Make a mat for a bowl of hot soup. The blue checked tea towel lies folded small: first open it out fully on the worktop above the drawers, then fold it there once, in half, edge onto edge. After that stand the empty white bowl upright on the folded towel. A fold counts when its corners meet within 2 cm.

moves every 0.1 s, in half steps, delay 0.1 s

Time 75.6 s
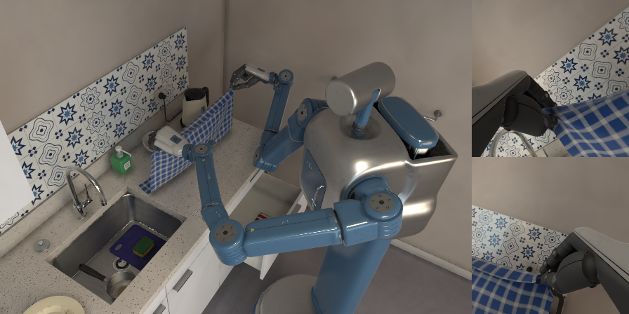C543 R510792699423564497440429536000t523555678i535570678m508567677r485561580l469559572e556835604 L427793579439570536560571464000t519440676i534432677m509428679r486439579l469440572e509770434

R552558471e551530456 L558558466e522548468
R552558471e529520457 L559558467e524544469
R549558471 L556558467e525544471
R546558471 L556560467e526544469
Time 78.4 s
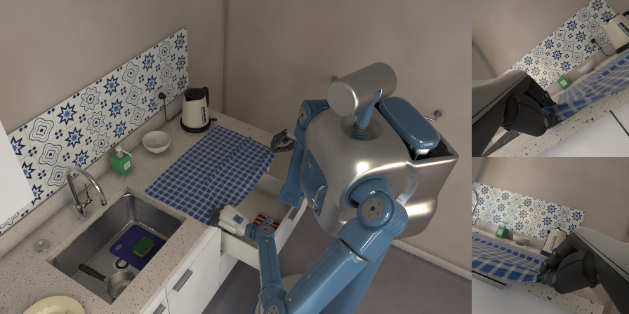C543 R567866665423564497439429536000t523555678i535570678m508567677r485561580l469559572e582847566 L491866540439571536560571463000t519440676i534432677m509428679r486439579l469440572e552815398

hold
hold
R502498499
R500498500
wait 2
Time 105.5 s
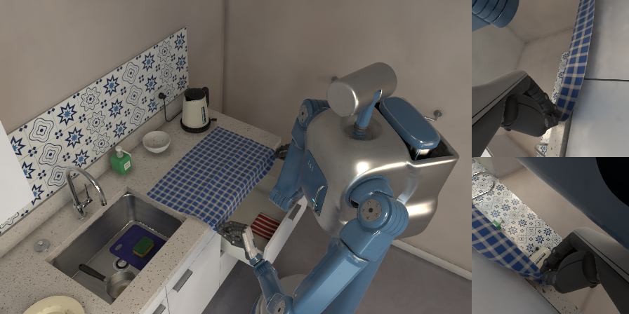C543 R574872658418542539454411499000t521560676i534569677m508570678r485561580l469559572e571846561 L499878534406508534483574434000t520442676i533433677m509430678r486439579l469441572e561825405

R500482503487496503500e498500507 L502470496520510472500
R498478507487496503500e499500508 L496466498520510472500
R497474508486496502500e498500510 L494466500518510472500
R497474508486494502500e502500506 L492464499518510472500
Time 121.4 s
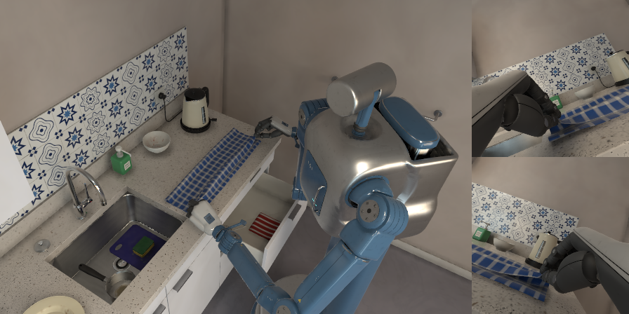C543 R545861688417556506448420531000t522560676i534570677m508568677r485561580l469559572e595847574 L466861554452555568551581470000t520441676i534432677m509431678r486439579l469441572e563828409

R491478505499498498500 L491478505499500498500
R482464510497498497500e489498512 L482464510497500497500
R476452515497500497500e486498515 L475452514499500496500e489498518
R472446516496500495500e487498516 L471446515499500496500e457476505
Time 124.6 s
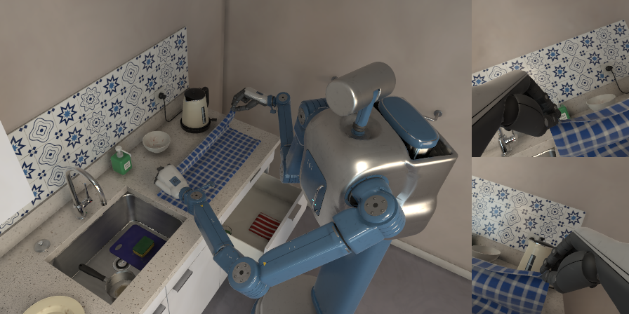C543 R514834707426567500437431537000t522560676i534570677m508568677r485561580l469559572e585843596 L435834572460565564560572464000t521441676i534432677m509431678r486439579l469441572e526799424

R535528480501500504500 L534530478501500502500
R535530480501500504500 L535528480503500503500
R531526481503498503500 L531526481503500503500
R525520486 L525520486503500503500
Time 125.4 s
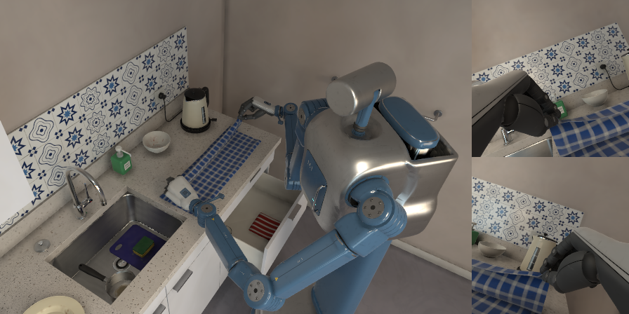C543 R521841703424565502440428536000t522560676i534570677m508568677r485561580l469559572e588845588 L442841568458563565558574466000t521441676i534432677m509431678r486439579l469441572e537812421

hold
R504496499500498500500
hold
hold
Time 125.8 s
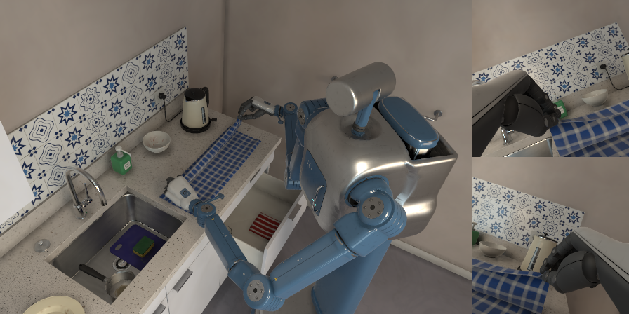C543 R522841703424565501440429536000t522560676i534570677m508568677r485561580l469559572e589845589 L442841568458563565558574466000t521441676i534432677m509431678r486439579l469441572e537811421

R502498499
hold
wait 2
R512504492 L513504494501500502500
R524512488503500503500 L524512488503500503500
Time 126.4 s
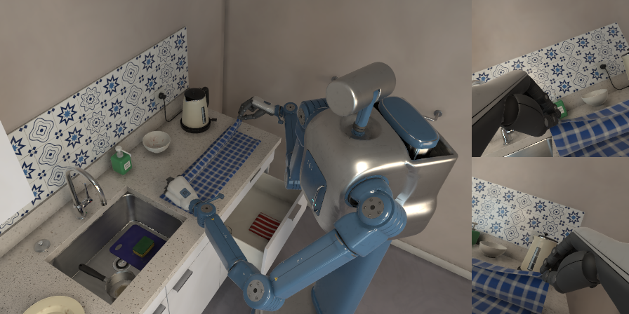C543 R521841702424565501440429536000t522560676i534570677m508569677r485561580l469559572e589845588 L442841568458563565558574466000t521441676i534432677m509431678r486439579l469441572e538812420

R535522483504500505500 L533522480504500505500
R543528479502500506500 L539526477504500505500e564554500
R546532476502500506500 L543530476504500507500e576560506
R543532476502498506500 L541528477504500507500e590566515
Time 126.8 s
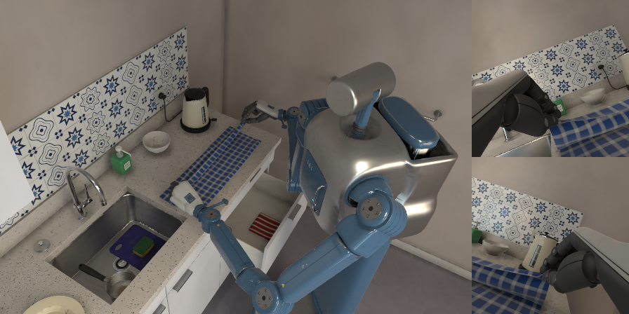C543 R529847699422562503442426534000t522560676i534570677m508569677r485561580l469559572e592846583 L449846564456561566556576467000t521441676i534432677m509431678r486439579l469441572e551823419

R535526480502498506500 L537528479504500505500
R531524484502498506500 L532520485504500505500
R529522485504500505500e501502489 L529518485504500505500
R530522482504500505500e501502489 L529520485e628566587
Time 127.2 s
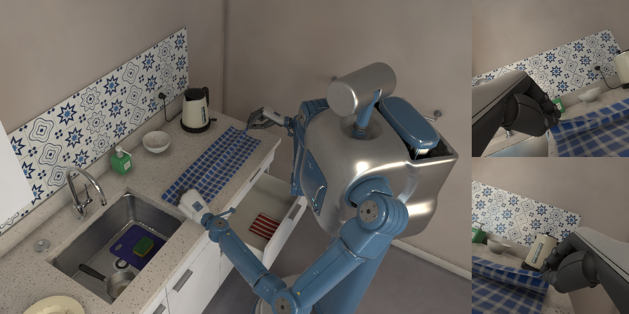C543 R537853694419559505446423532000t522560676i534570677m508569677r485561580l469559572e593846579 L456852560454557568552579468000t520441676i534432677m509431678r486439579l469441572e572836426

R530522482501498504500e504502489 L531524481503500503500e620552587
R531522481501498504500 L533520480504498505500e601536574
R531522481 L531522478504498505500
R531520481501500502500 L530520482
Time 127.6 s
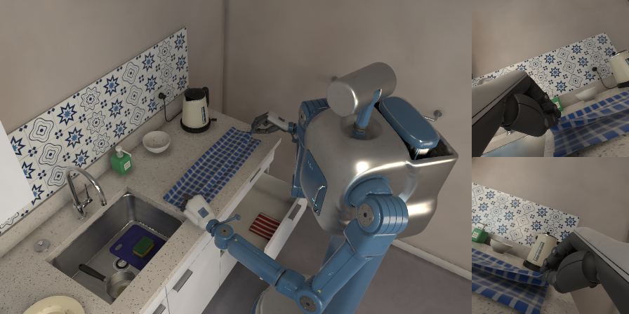C543 R542858691418557505447421531000t522560676i534570677m508568677r485561580l469559572e595846576 L462857556453556568551581469000t520441676i534432677m509431678r486439579l469441572e594844439

R530518482 L528518484
R527518485 L524516485
R521512487 L521512487
R513506494 L515506493
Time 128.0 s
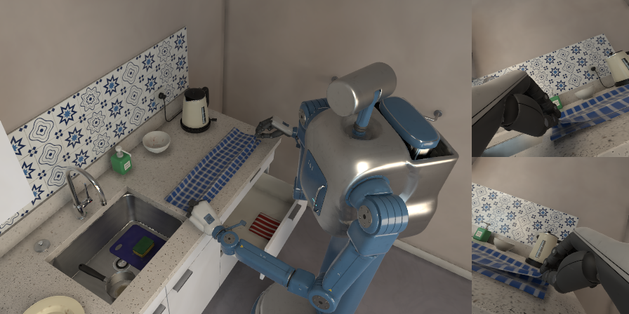C543 R547862688417556505448420531000t522560676i534570677m508568677r485561580l469559572e597847573 L467862553452555568550581470000t520441676i534432677m509431678r486439579l469441572e601846441

hold
L502498499
R502496499
hold
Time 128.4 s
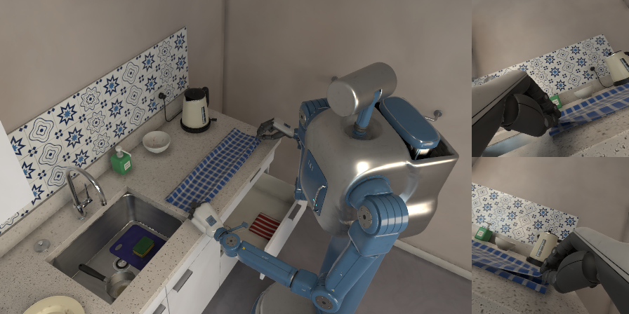C543 R548863688418556505448421531000t522560676i534570677m508568677r485561580l469559572e598846573 L468862552452555569550581470000t520441676i534432677m509431678r486439579l469441572e602846441

hold
hold
R503498500
hold
hold
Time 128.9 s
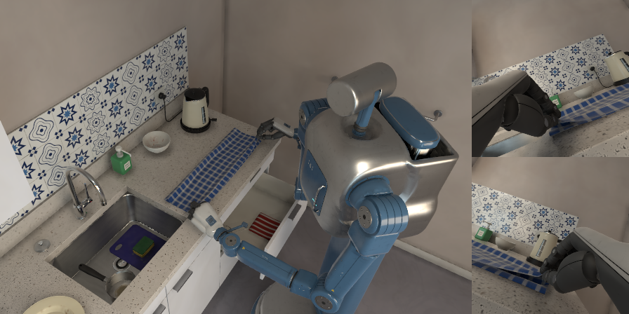C543 R548863688418556505448421531000t522560676i534570677m508568677r485561580l469559572e598846573 L468862552452555569550581470000t520441676i534432677m509431678r486439579l469441572e602846441

hold
Le493498495
Le482496479
Le475496468
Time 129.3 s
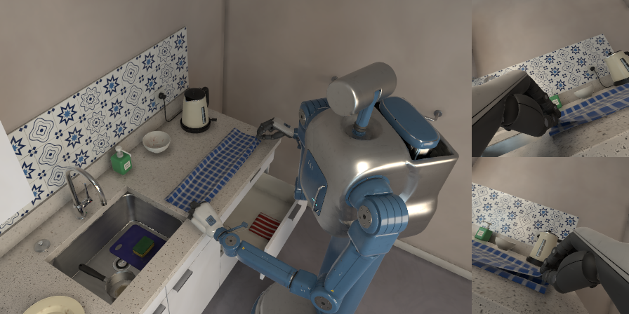C543 R548863688418556505448421531000t522560676i534570677m508568677r485561580l469559572e598846573 L468862552452555568551581470000t520441676i534432677m509431678r486439579l469441572e600846438

Le475496468
Le476494473
Le479494479
Le481494482
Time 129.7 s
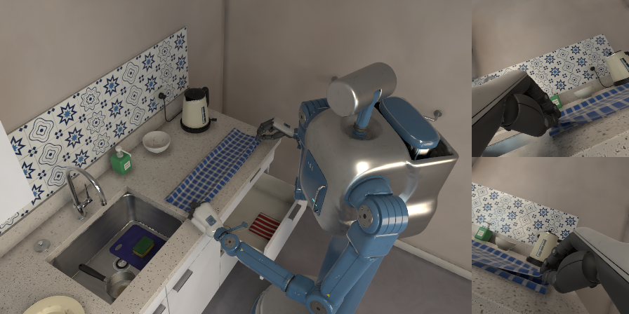C543 R548863688418556505448421531000t522560676i534570677m508568677r485561580l469559572e598846573 L468862552452555568550581470000t520441676i534432677m509431678r486439579l469441572e596844432

Le484496485
Le484496487
hold
Le488494489
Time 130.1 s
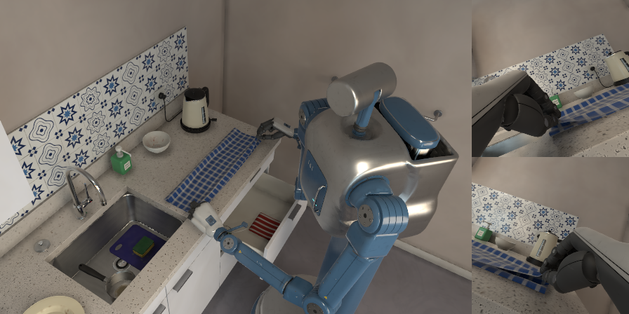C543 R548863688418556505448421531000t522560676i534570677m508568677r485561580l469559572e598847573 L468862552452555568550581470000t520441676i534432677m509431678r486439579l469441572e593844429

hold
R502496499 L500496497e485496492
R494490502 L493490504
R484480509 L484480509
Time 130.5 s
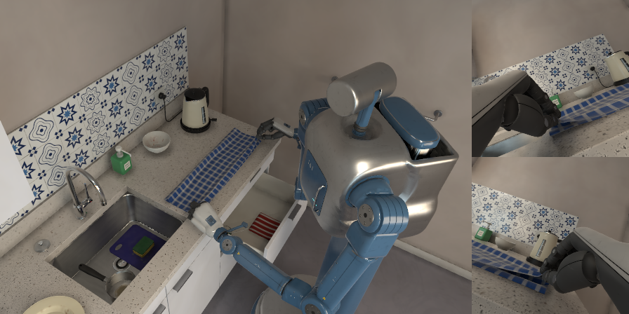C543 R548862688418556505448421531000t522560676i534570677m508568677r485561580l469559572e597846574 L467862553452555569550581470000t520441676i534432677m509431678r486439579l469441572e590843427

R472470516 L473470518
R463462524 L463462521
R455454528499500498500 L454454526497500497500
R451448529498500494500 L450448528496500495500
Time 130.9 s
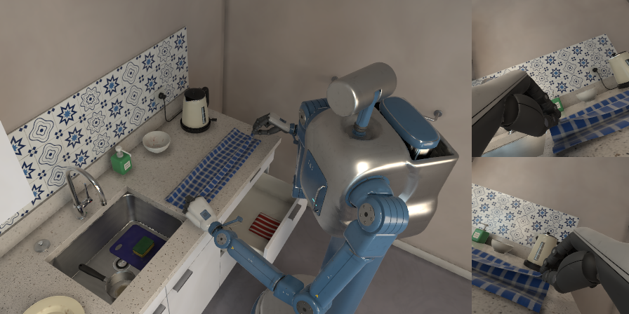C543 R540855693418557505447421531000t522560676i534570677m508568677r485561580l469559572e594846578 L460855558453556568551580469000t520441676i534432677m509431678r486439579l469441572e579840428

R448442529496500493500e479496534 L447442530495500494500
R447442530496500493500e476496537 L448444529496500493500
R447444530496500493500e479494540 L448444529496500493500
R451446529498502494500e480492538 L451448529496500495500
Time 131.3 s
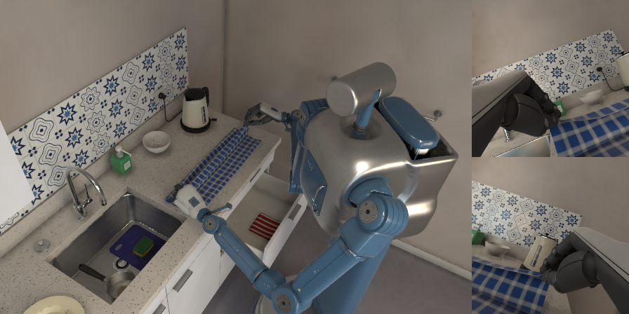C543 R528844700422562502442426534000t522560676i534570677m508569677r485561580l469559572e591845586 L448844564456560567555577467000t521441676i534432677m509431678r486439579l469441572e559830427

R455450528499502496500e478492535 L455448528497500497500
R460454524 L460454524
R465460520 L462460520
R470468518 L470466518
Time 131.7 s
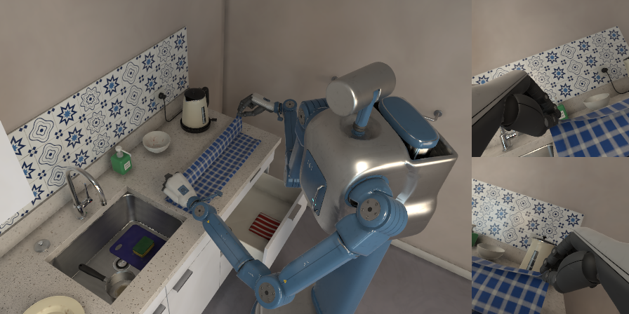C543 R518835706424564501440428535000t522560676i534570677m508568677r485561580l469559572e587844593 L438835571457562566557575466000t521441676i534432677m509431678r486439579l469441572e546821430

L487482506
R506498498 L505498496
R525518486 L524518485
R537530479 L537530479
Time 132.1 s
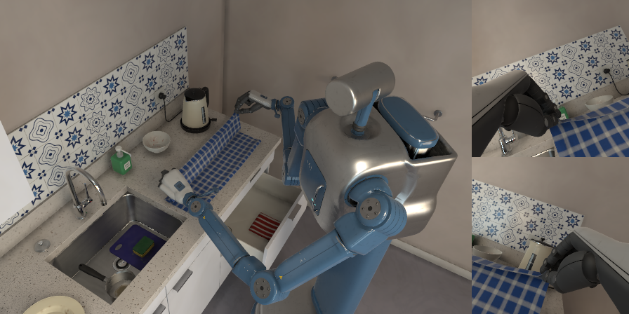C543 R519836705423564502440428535000t522560676i534570677m508568677r485561580l469559572e587844593 L439836570457562566557575466000t521441676i534432677m509431678r486439579l469441572e546821430

R542538475500500503500 L542540475
R542542475501500504500 L542540475503500503500
R543542476504500507500e505506472 L543542476502500506500
R543542476504500507500e503506473 L544542475504500507500
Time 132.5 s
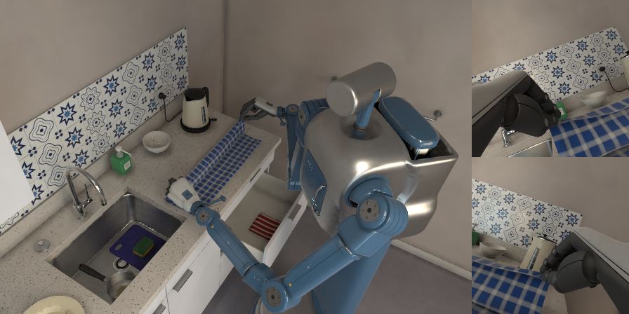C543 R526844701421562503443425534000t522560676i534570677m508568677r485561580l469559572e590845586 L446844565456560566555577467000t521441676i534432677m509431678r486439579l469441572e558829428

R543540476505498509500e506504476 L544542475507500508500
R543540473505498509500 L543542473507500508500
R543538476504498507500 L542538475504500507500
R540536476501498504500 L539534477
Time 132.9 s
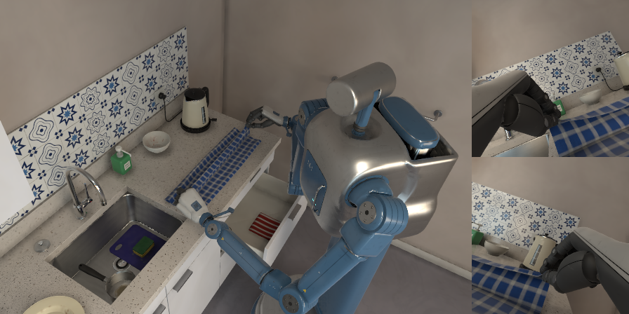C543 R535853696418557505447421531000t522560676i534570677m508568677r485561580l469559572e592846580 L455852560453556568551580469000t520441676i534432677m509431678r486439579l469441572e574838430

R537530479 L535530480501500502500
R534526481 L534530481
R533526480 L533528480
R531526481 L533524480
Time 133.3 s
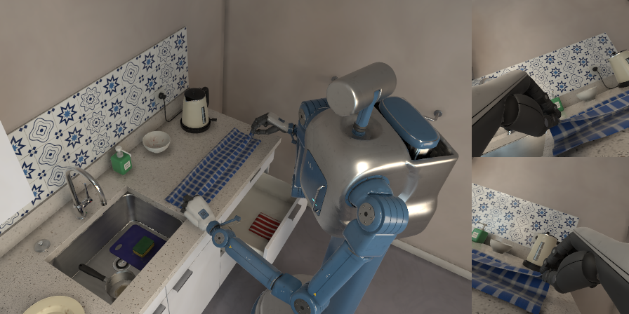C543 R542859691417556505448420531000t522560676i534570677m508568677r485561580l469559572e595846576 L462859556452555568550581469000t520441676i534432677m509431678r486439579l469441572e584841429

R527520485 L527518485
R519512491 L518512490
R509504495 L509506495
R503500497
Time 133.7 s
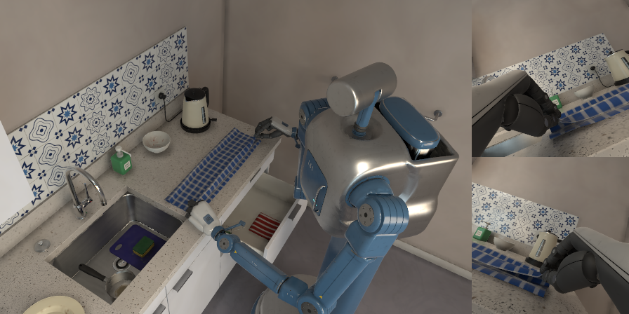C543 R546863689417556505448420531000t522560676i534570677m508568677r485561580l469559572e597846575 L466863554452555568550581470000t520441676i534432677m509431678r486439579l469441572e588842428

hold
hold
R506492495 L506494495
R510488494 L510490494
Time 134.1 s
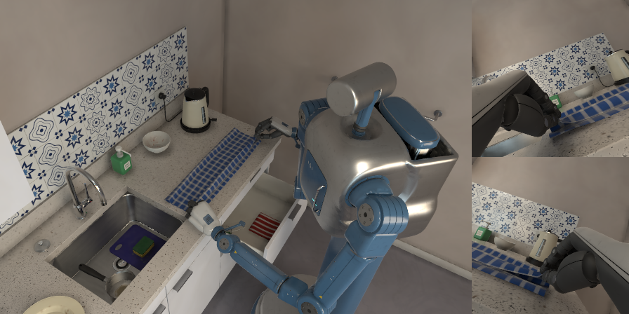C543 R546862689418556505448421531000t522560676i534570677m508568677r485561580l469559572e598846575 L466862554453555568550581469000t520441676i534432677m509431678r486439579l469441572e588842427

R512488492501500502500 L515488493
R512490492 L515488493
R511498491 L510496494
R509506495 L509504495
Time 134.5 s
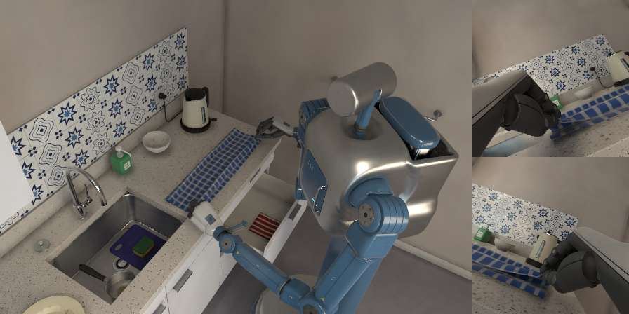C543 R548861688417556505448420531000t522560676i534570677m508568677r485561580l469559572e599846573 L468861552452555568550581469000t520441676i534432677m509431678r486439579l469441572e590842425

R507510496 L507508496
R506506498 L507506496
hold
R503498497
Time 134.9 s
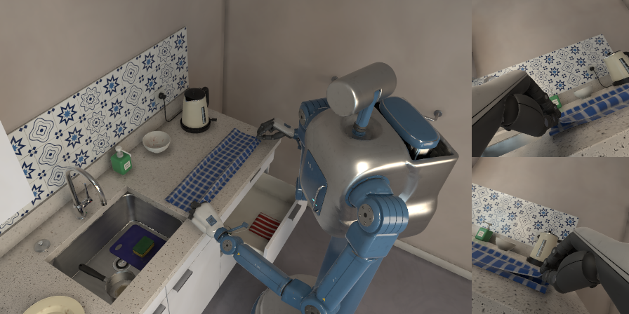C543 R549863687417556505448420531000t522560676i534570677m508568677r485561580l469559572e599846573 L469862552453555568550581469000t520441676i534432677m509431678r486439579l469441572e591843425

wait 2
Rt507550472 Lt508449472
Rt506543477i494481490m498481487r500500501l501499501 L502496499t507455477i493519491m497520487r500501501l501501501
R503496500t502519491i499499498m500498495r500500504l501498505 Lt504480491i498502498m499503495r500502506l501502505
R503494500t500492500i503516502m501515500r500497511l501497509 L502494499t501507499i500485500m500484500r500503511l501503509
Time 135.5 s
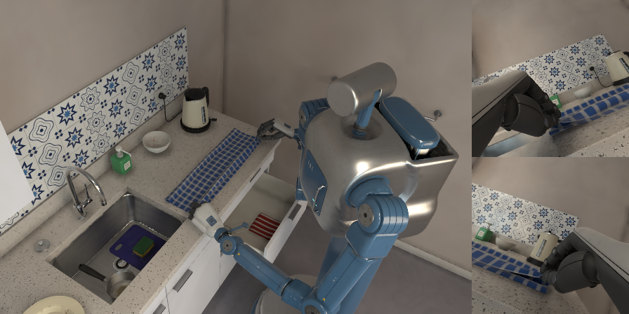C543 R549863687417556505448420531000t520560676i527573678m508571678r485561580l469559573e599846573 L469862552453555568550581469000t521441676i535432677m509430678r486440580l469441573e591843425

Rt502483501i506513500m501518500r500497511l501497510 L502494499t500516501i499479501m501481501r500503511l501503510
R502494499t499480502i502514499m500517500r500498508 L502492499t500520502i499480500m500482501
R502494499t499487501i500507499m500508500r500499504 Lt500513501i499489500m500492500r500500503
R502494499t500497500i500503500m500501500l501500502e491500502 L503492500t500503501i500498500m499499500r500500502l500500502
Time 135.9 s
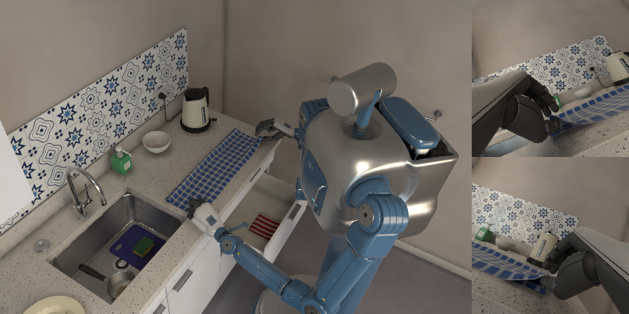C543 R549862687417556505448420530024t521544676i534589677m509590677r486558592l470555583e599846573 L469861552452555568550581469025t521456676i534410678m509410678r486443592l470445583e591843425

R504494499t500501500i500499500 L502492499t500499500i500502500
R510494505i500498500r500500501 L501494492
R516496513 L497496481
R523496517 L496494471l501500500
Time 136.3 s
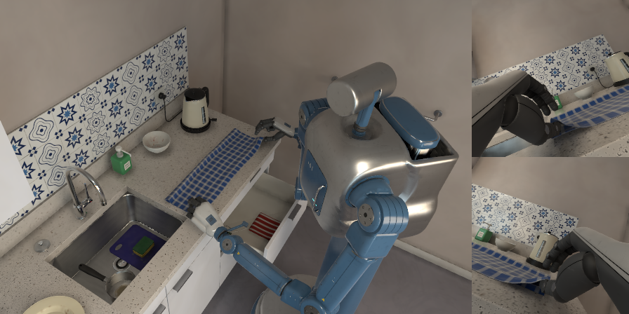C543 R550862688417556505448420530024t521543676i534589678m509589678r486557594l470555585e599846575 L468861551453555568550581469024t521456676i534411678m509410678r486443594l469445585e590842423

R528496520 L494494466
R532494522 L494494463
R533488519 L497492460
R539470511 L510474460
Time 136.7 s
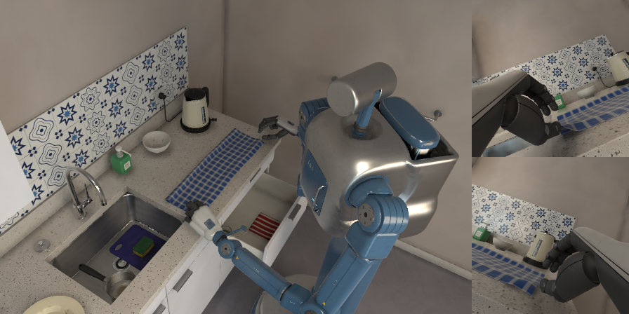C543 R555861693417556505448420530024t521544676i534589678m509589678r486557594l470555585e603845580 L467860544452555568550581469024t521456676i534411678m509411678r486443594l470445585e590841417

R547452502 L520456459
R546446495 L524450463
R537454494 L522458470
R520472496e505500503 L513474484
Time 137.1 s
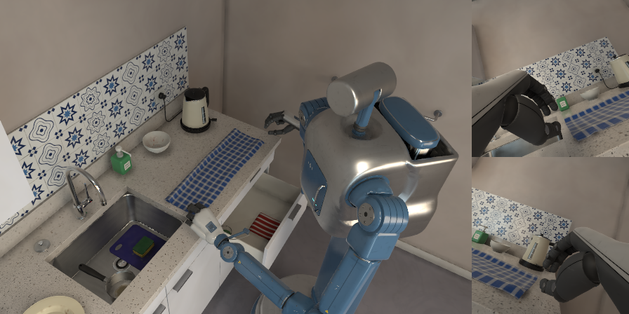C543 R564852693417556505448420530024t521544676i534589678m509589678r486557594l470555585e609844580 L470852536452555568550581470024t521456676i534411678m509411678r486443594l470445585e591838406

Re495500504
hold
hold
hold
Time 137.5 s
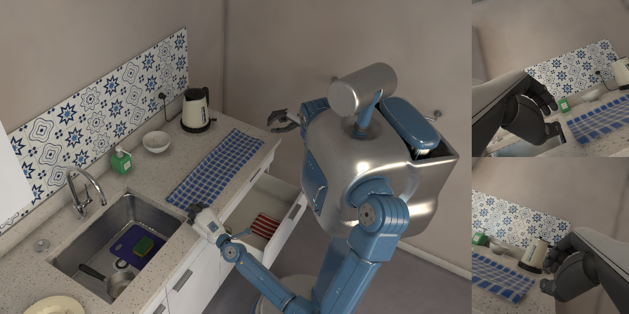C543 R565850693417556505448420530024t521544676i534589678m509589678r486557594l470555585e608844580 L471850535452555568550581469024t521456676i534411678m509411678r486443594l470445585e590837405

hold
R506496498 L505498496
hold
L503498497
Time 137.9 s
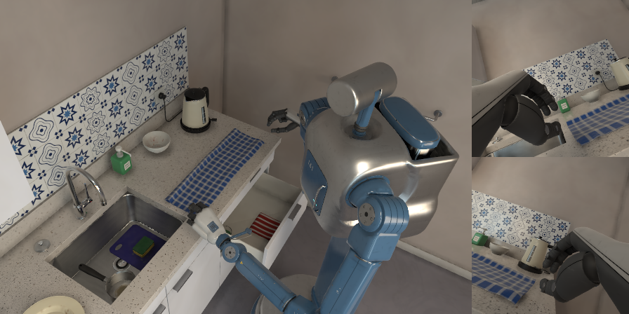C543 R566850693417556505448420530024t521544676i534589678m509589678r486557594l470555585e608844580 L471850535452555568550581469024t521456676i534411678m509411678r486443594l470445585e591837404

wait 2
R503498497
R496498498499500496500t500496500i500505500m500504500 L500496506497498497500t500504500i500496500m500496500
R483498496498502486500t500492500i500508500m500508500 L493496517491498492500t500508500i500493500m500493500
R466496495497504479500t500489500i500511500m500511500 L486496530483496486500t500510500i500490500m500490500
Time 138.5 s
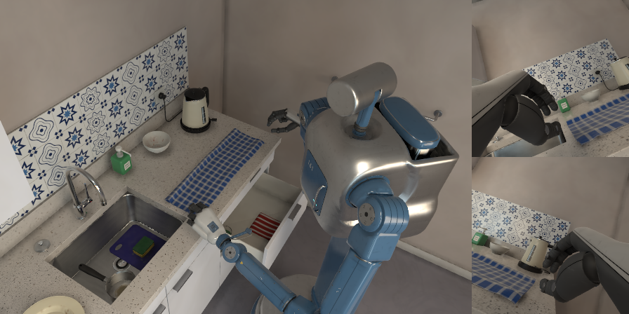C543 R565850693419558505446422531028t521542676i534591678m509591678r486557594l470555585e609844580 L471850536453557567552580469028t521458676i534409678m509409678r486443594l470445585e587836404

R455496494496506471500t500489500i500511500m500511500 L480496538479494481500t500511500i500489500m500489500
R451496495495508467500t500489500i500511500m500511500 L478496542476494478500t500511500i500489500m500489500
R451498495495508467500t500489500i500511500m500511500e495502488 L480496544472496477500t500511500i500489500m500489500
R451496495497506469500t500489500i500511500m500511500e490502495 L480496544470496478500t500511500i500489500m500489500
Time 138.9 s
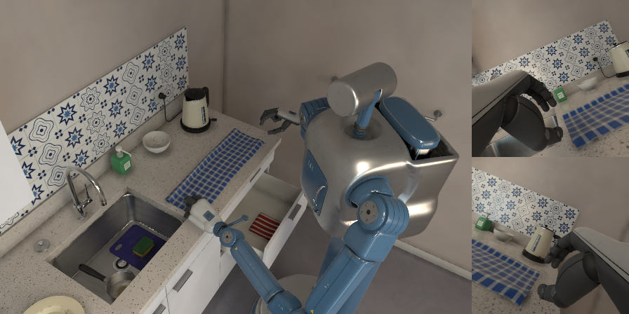C543 R555851693434575505431437536056t521528676i534605678m509606678r486557594l470555585e609845577 L466851544460573555564566460055t521472676i534395678m509395678r486443594l470445585e563825402

R448496495497506469500t500491500i500508500m500508500 L480494544470496478500t500509500i500491500m500491500
R448496495495506467500 L480496544472496477500e385428547
R451498495495508467500 L478496545473494478500e394430560
R451498495497508469500 L480496547473494478500e407432573
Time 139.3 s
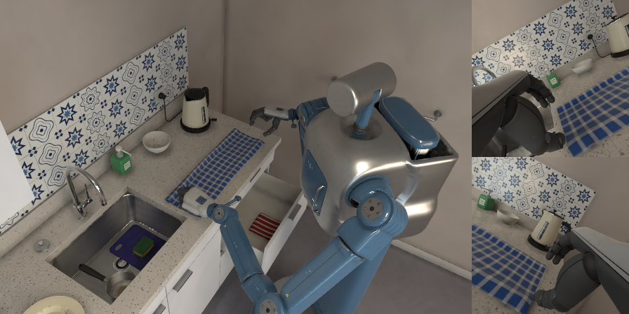C543 R544852692458590504419460543076t521518676i534615678m509615678r486557594l470555585e608845579 L461852554473590535576542451076t521482676i534385678m509384678r486443594l470445585e539811412

R448498495497506469500 L477494547473496478500
R446498496497506469500 L477496547473496478500
R448500495497506469500 L478498545472494480500
R451508495498506470500e466500534 L478506545475494480500
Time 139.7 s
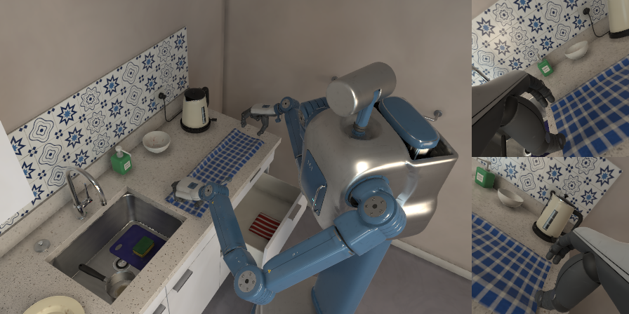C543 R534853691478598502414480548076t521517676i534615678m509615678r486557594l470555585e604844585 L457853562486597519582522448076t521482676i534385678m509384678r486443594l470445585e524798430

R453524498498504473500e462500530 L477522544477496483500
R460536500497504479500 L479536534483496486500
R472542501498502483500 L484538524488496492500
R486536499499502490500 L493536514492498497500
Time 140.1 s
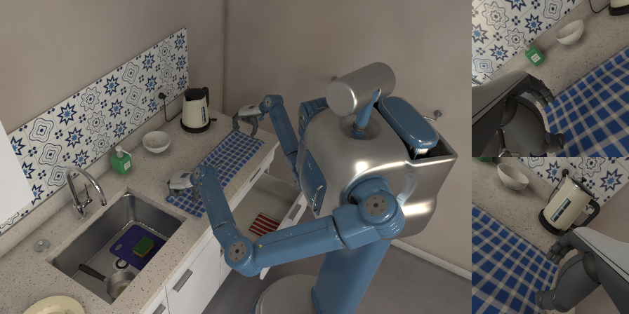C543 R526860691497600500414498551076t521517676i534615678m509615678r486557594l470555585e598844590 L453860570499600503586502449076t521482676i534385678m509384678r486443594l470445585e520792449

R496526495 L500528506
R502514496 L502516499e504502510
L502506496
R502498499
